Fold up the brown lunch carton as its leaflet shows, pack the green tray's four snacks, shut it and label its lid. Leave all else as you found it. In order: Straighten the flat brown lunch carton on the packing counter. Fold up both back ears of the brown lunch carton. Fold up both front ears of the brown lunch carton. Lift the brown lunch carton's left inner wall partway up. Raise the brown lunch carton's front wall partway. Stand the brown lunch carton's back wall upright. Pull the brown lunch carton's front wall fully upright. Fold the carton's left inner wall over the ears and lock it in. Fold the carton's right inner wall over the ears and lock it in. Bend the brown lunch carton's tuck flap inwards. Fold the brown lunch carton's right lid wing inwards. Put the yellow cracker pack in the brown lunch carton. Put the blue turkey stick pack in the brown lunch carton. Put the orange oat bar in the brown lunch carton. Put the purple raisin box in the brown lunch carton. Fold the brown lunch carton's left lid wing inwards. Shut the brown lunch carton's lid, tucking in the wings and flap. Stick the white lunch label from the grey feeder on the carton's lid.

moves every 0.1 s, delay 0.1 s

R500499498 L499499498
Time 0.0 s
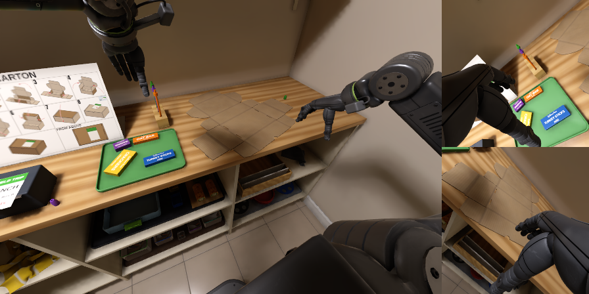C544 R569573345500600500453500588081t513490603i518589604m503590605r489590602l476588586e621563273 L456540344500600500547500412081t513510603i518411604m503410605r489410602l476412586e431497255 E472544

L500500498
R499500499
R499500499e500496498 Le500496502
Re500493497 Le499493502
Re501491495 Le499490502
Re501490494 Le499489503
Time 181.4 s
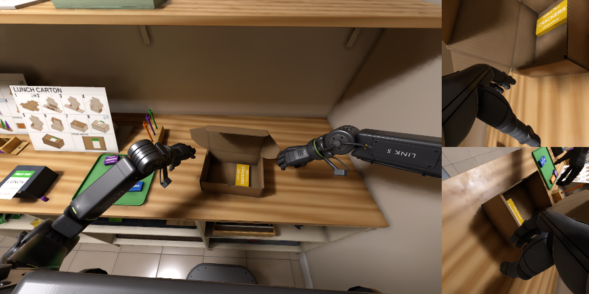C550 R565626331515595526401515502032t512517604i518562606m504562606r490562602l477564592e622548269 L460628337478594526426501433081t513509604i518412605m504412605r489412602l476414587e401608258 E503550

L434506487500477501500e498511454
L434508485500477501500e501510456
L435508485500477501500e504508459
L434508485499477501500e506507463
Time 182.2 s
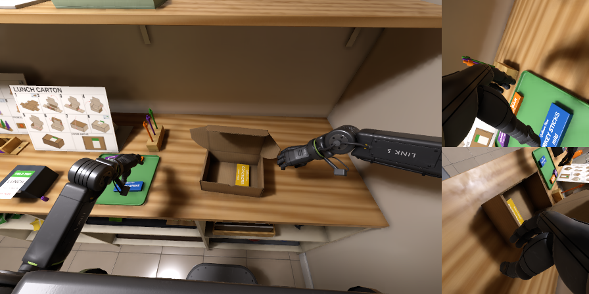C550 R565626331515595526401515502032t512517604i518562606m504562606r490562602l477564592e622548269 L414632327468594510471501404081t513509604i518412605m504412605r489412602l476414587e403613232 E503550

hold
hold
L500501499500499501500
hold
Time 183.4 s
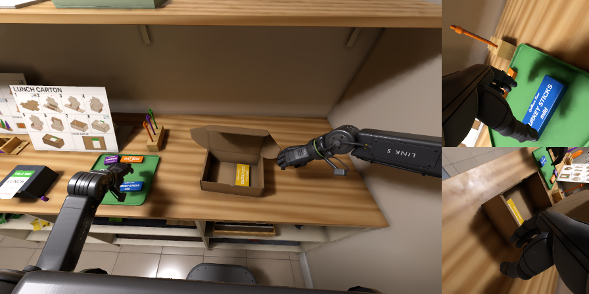C550 R565625331515595526401515502032t512517604i518562606m504562606r490562602l477564592e622548269 L408646326467594508478500403069t513501605i518419606m504419606r490419602l476420589e415620228 E503550

L500520499t500480500i499509501m500505500e525511501
L500515499t500497500i500501500m500501500e519508501
L500510499t500485499i500508500m500505499
Lt500511499i500497499m500499500l501502501
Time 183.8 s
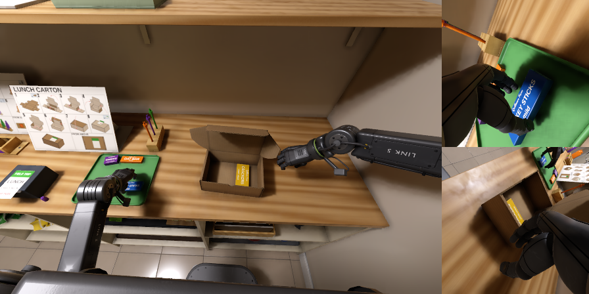C550 R565625331515595526401515502032t512517604i518562606m504562606r490562602l477564592e622548269 L407653326467594508477500403054t513490605i518424606m504422606r490421602l476420589e422624228 E503550

hold
Li500495499
hold
Lt500497500i500503500m500503500r500503500l500506501
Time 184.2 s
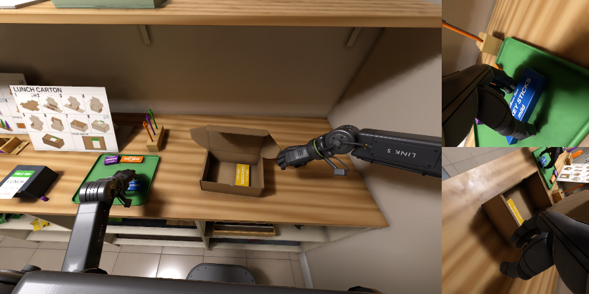C550 R565625332515595526401515502032t512517604i518562606m504562606r490562602l477564592e622548269 L407654326467594508477500403064t513499604i518422605m504422606r490421602l477422590e423624228 E503550

Lt500494500i500506500m500505499r500505500l499509501
Li500506500
Lt500495500i500506500m500505500r500505500l500506500
Lt500495500i500506500m500505500r500505500l500506500
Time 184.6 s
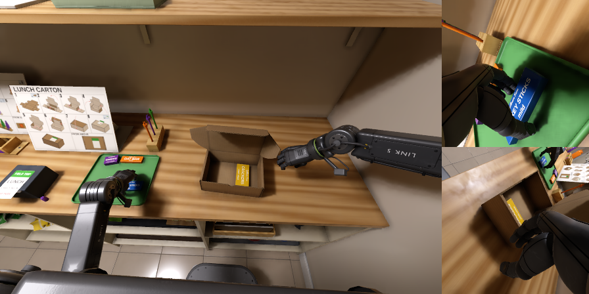C550 R565625332515595526401515502032t512517604i518562606m504562606r490562602l477564592e622548269 L407654326467594508477500403055t513494604i517427605m504426605r490426602l477431591e423624228 E503550

Lt500495500i500505500m500505500r500505500l500506500
Lt500495500i500505500m499505500r500505500l500506500
Lt500496500i500505500m499505500r500505500l500506500
Lt500496500i500505500m500505500r500505500l500506500
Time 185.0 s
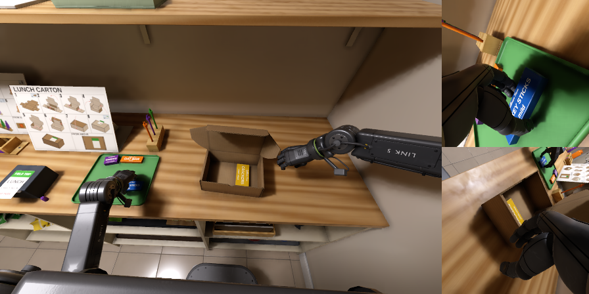C550 R565625332515595526401515502032t512517604i518562606m504562606r490562602l477564592e622548269 L407654326467594508477500403043t513488604i517433605m503432605r490432602l477438591e423624228 E503550

Lt500496500i500505500m500505500r500505500l500505500
Lt500501500i500499500m500505500r500505500l500505500
Lm500505500r500505500l500505500
Lm500505500r500505500l500505500
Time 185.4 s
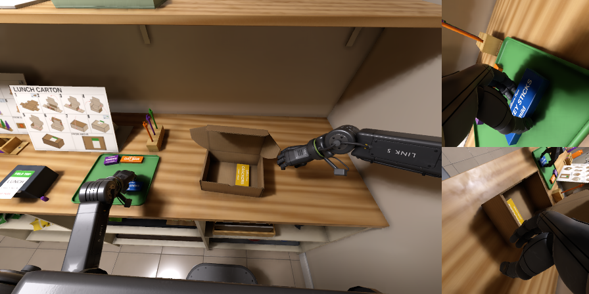C550 R565625332515595526401515502032t512517604i518562606m504562606r490562602l477564592e622548269 L407654326467594508477500403039t513488605i517435605m503438605r490438602l477445591e423624228 E503550

Lt500495500i500502500m500499500l500494500
Lt500489499i500505500m500499500
Lt501484498i500507499m500500499
L500498499t501487498i500507499m500503499
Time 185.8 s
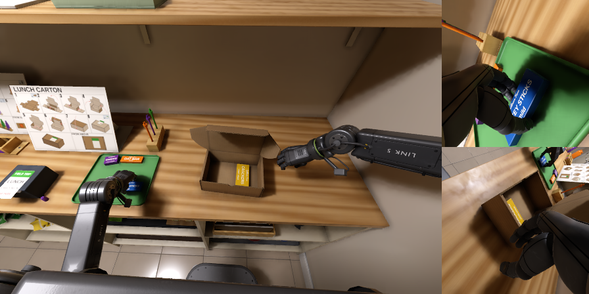C550 R565625332515595526401515502032t512517604i518562606m504562606r490562602l477564592e622548269 L407654326467594508477500403038t513486605i517435605m503437605r490442602l477441592e423624228 E503550

L499492499t501488498i500509499m500506499r500501500l500501500
L500483499
L501470500t500490499i500508499
L506460500500502500500t500492499i500506499m500504499
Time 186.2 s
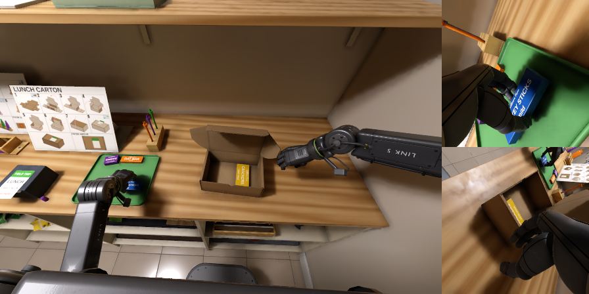C550 R565625331515595526401515502032t512517604i518562606m504562606r490562602l477564592e622548269 L408651326467594508477500403036t513485604i517436605m503438605r490443602l477441592e422623229 E503550

L520460503500508500500e488496514
L536467507500515500500t501489498
L549477509499520500500t501488498i500506499
L554483511500522500500t501487498i500507499m501504499e488495521
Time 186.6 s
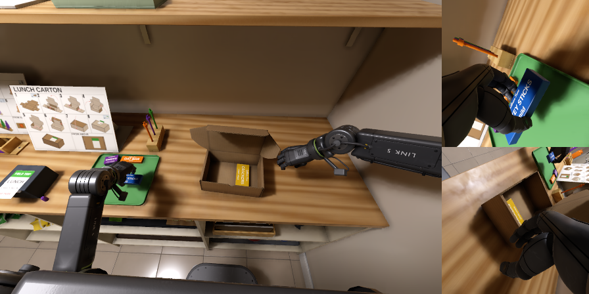C550 R565625332515595526401515502032t512517604i518562606m504562606r490562602l477564592e622548269 L416638328468594512466500406036t513486605i518436605m503438605r490443602l477441592e419623234 E503550

L557486511500523500500e481491523
L557487511500524499500e474486527
L557487510500524499500e474484533
L557488510500524499500e480485536
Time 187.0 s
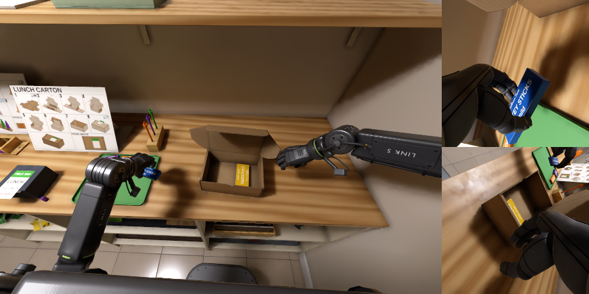C550 R565626331515595526401515502032t512517604i518562606m504562606r490562602l477564592e622548269 L436633333472594520442499419036t513486605i518436605m504438605r490443602l477441592e411619243 E503550

L555490509500524499500e486485538
L554491508500524499500e491486539
L552493507500524499500e493484539
L550495505500524499500e499487537
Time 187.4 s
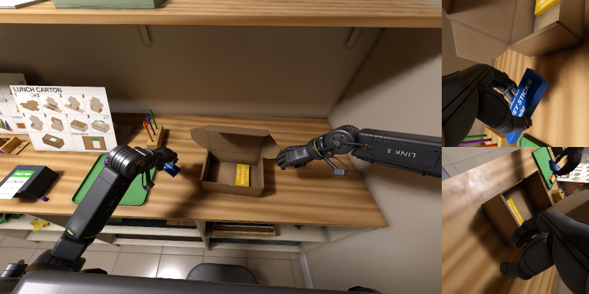C550 R565626331515595526401515502032t512517604i518562606m504562606r490562602l477564592e622548269 L456629336478594527421499439036t513486605i518436605m504438605r490443602l477441592e407614256 E503550

L547496504500524499500e504489534
L546498503500524499500e506489533
L545499502500524499500e510491532
L544501501500524499500e510490531
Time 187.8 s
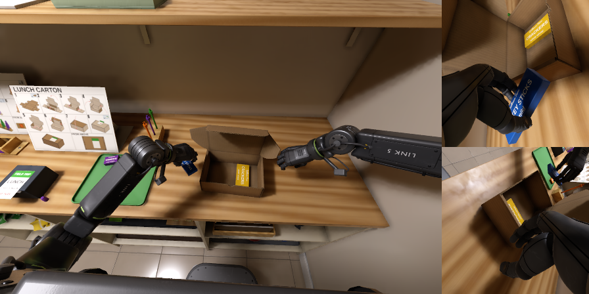C550 R565626331515595526401515502032t512517604i518562606m504562606r490562602l477564592e622548269 L473628338487594532407499464036t513486605i518436605m504438605r490443602l477441592e409610268 E503550

L543502500500523499500e512490530
L541502500500523499500e515492529
L541502500500524499500e519493528
L541503500500524499500e519490530
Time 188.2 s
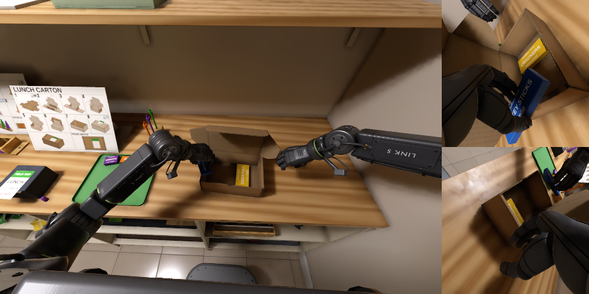C550 R565626331515595526401515502032t512517604i518562606m504562606r490562602l477564592e622548269 L488629339496594534400499491036t513486605i518436605m504438605r490443602l477441592e414607278 E503550

L541503500500524499500e522489529
L538502500500522499500t502487498
L527501499500515499500
hold
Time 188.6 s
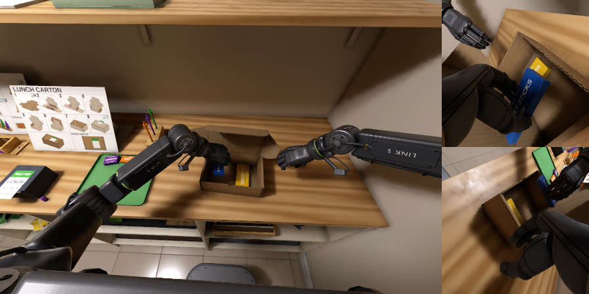C550 R565626331515595526401515502032t512517604i518562606m504562606r490562602l477564592e622548269 L502630339506594533402500519036t513486605i518436605m504438605r490443602l477441592e422604287 E503550

hold
Lt501491499i499505500
hold
hold
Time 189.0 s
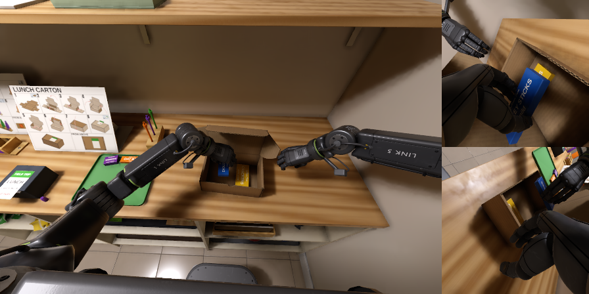C550 R565625331515595526401515502032t512517604i518562606m504562606r490562602l477564592e622548269 L504630339508594533403500523036t514486605i517436606m504438605r490443602l477441592e422604287 E503550

Li500506499
L499508501500501500500
L499523502500502500500
L499538504500503500500
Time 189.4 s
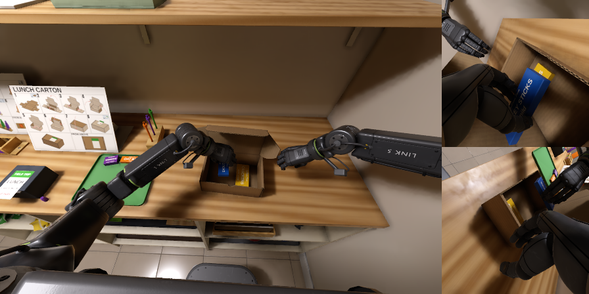C550 R565626331515595526401515502032t512517604i518562606m504562606r490562602l477564592e622548269 L504632339508594533403500523036t514486605i517436606m504439605r490443602l477441592e423605287 E503550

L499545504
L498543504500502500500t500489498
L499536502501502500500t500488498i500506499
L499527501t500487498i500507499
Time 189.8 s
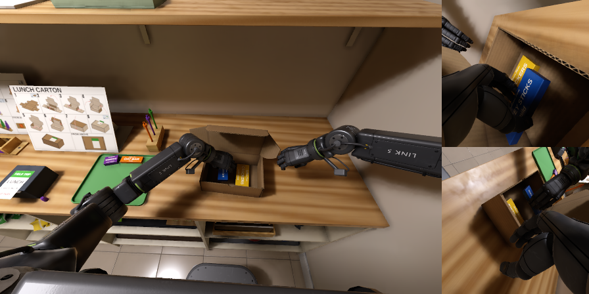C550 R565626331515595526401515502032t512517604i518562606m504562606r490562602l477564592e622548269 L504647341509594532403500526036t514486605i517436605m504439605r490443602l477441592e425608284 E503550

L499519500
L499512499t500489498i500506499
Lt500491499i500505499
hold
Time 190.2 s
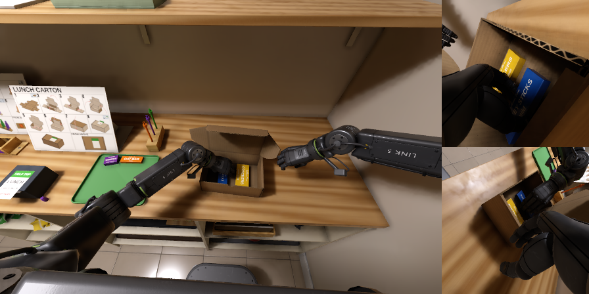C550 R565626331515595526401515502032t512517604i518562606m504562606r490562602l477564592e622548269 L504654342509594533404500527036t513486605i518436605m504438605r490443602l477441592e426610283 E503550

L499500499
hold
hold
Lt500495500i500502500m500502500
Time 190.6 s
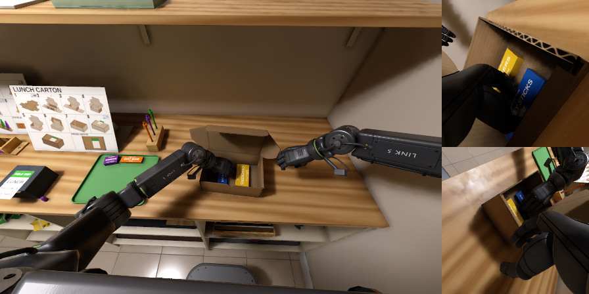C550 R565626331515595526401515502032t512517604i518562606m504562606r490562602l477564592e622548269 L504654342509594533404500527037t513487605i518436605m504439605r490443602l477441592e426610283 E503550

Lt501500500i500500501m500500501
Lt500501500i500499500m500499500r500499500l500499500
Lt500501500i500498500m500498500r500498500l500498500
Lt500502499i500497499m500497499r500497500l500497500
Lt500503500i500497500m500497500r500496500l500496500
Lt500507500i500491500m500491500r500488500l500487500
Lt500506500i500494500m500492500r500487500
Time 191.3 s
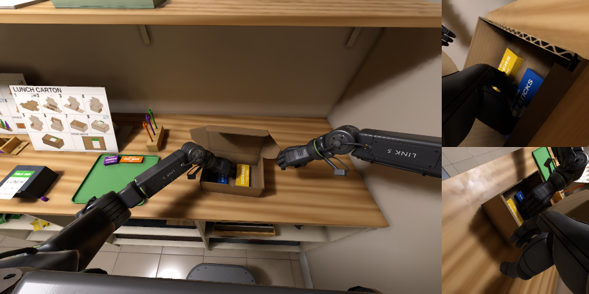C550 R565626331515595526401515502032t512517604i518562606m504562606r490562602l477564592e622548269 L504654342509594533404500527044t513490605i518432605m504435606r490439602l477437592e426610283 E503550

Lt499503500i500495500l501492500
Li500499500
L499496499l500499500
L499491499i500501500l499498500
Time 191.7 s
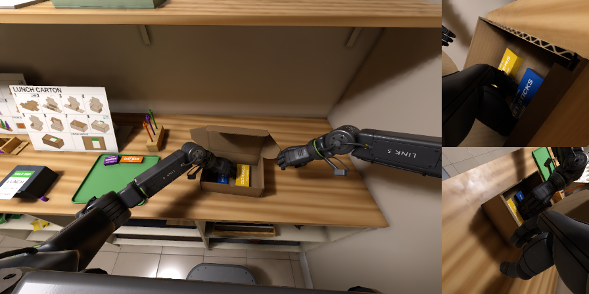C550 R565626331515595526401515502032t512517604i518562606m504562606r490562602l477564592e622548269 L504654341509594533404500527055t513494605i518427605m504427605r490427602l478427592e426610283 E503550

L499479498
L499465496
L498454494
L497448494500499500500
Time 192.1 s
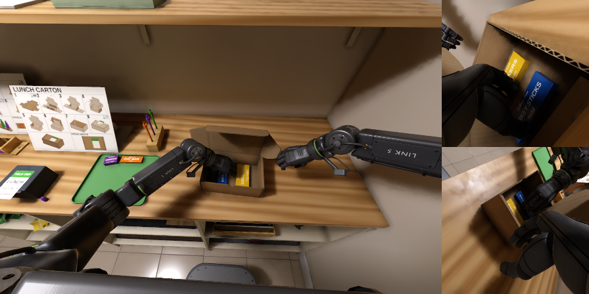C550 R565626331515595526401515502032t512517604i518562606m504562606r490562602l477564592e622548269 L504646341509594533404500527054t512494605i518427605m504427605r490427602l477425592e424607285 E503550

L490452494499495500500
L480462495499488500500
L471475496500482500500
L467487497500478500500
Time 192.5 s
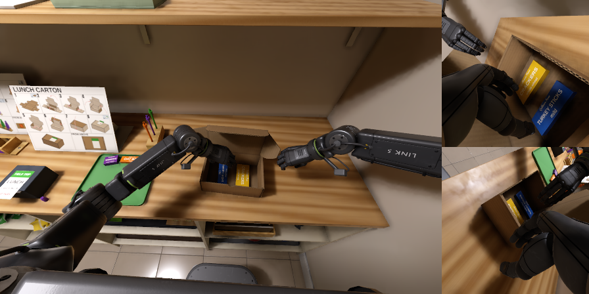C550 R565626331515595526401515502032t512517604i518562606m504562606r490562602l477564592e622548269 L500630339506594533402500518054t512494605i518427605m504427605r490427602l477425592e418604285 E503550

L465494498500477500500
L465498499500477500500
L465499499500478500500
L466498499500478500500
